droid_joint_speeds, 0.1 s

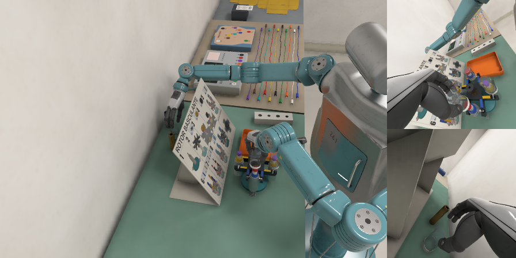R joints 60 53 -29 45 107 -71 -72, 599 -473 88, 22 22 -95, 69 65 31, 50, tips 15 14 124, 24 80 125, 6 79 125. L joints 95 18 -75 102 92 -65 -3, 424 -69 213, 0 -3 -100, -6 100 -3, 30, tips 15 -25 124, 24 -70 125, 7 -69 125. Torso joints 269. Base. Camera 816 563 1020, -20 -70 -68, -94 33 -6

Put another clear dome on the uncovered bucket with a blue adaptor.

[-0.01, 0.01, 0.00, 0.02, 0.00, 0.01, 0.01, 0.48, 0.000, 0.000, 0.000, 0.000, 0.000, 0.000, 0.000, 0.000, 0.000, -0.10, 0.05, -0.04, 0.05, -0.08, 0.06, -0.03, 0.84, 0.000, 0.000, 0.000, 0.000, 0.000, 0.000, 0.000, 0.000, 0.000, 0.000, 0.000, 0.000, 0.00]
